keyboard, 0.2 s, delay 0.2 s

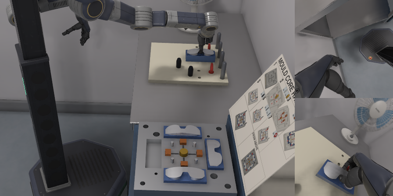R 268 1020 1683, 0 100 0, 5 0 100, 6, tips 15 33 124, 15 64 125, 6 44 71, -10 40 63, -21 40 57. L -355 1024 1783, -67 73 -13, -65 -66 -37, 96, tips 15 12 123, 21 -106 124, 4 -106 125, -13 -107 122, -28 -104 102. Base. Camera 1087, 1 62 79, 100 -1 0

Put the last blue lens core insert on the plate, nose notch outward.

R> r13 x6 middle 0 0 -1 ring 0 0 -2
